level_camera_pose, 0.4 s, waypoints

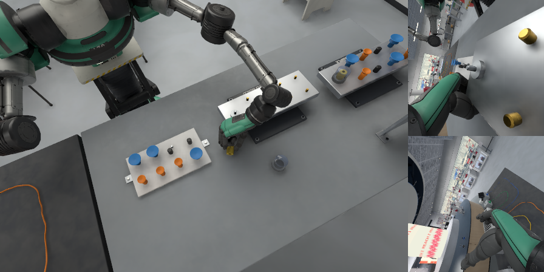R -655 172 94, 24 -10 -97, -91 32 -26, 96, tips 15 -12 123, 21 106 124, 4 106 125, -13 107 122, -28 104 102. L 38 648 276, -7 89 -45, 99 0 -15, 9, tips 15 -30 125, 15 -65 125, 6 -44 74, -10 -40 66, -21 -39 60. Base. Camera 665, -7 90 44, 100 8 0
R336543274524490403409532474096t500500500i500500500m500500500r500500500l500500500 L510662319493589455599500485009t500500500i500500500m500500500r500500500l500500500 B500500500

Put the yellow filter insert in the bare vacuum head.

L509661319493589455599500485000t502486496i502513496m500500497r500500497l501500497
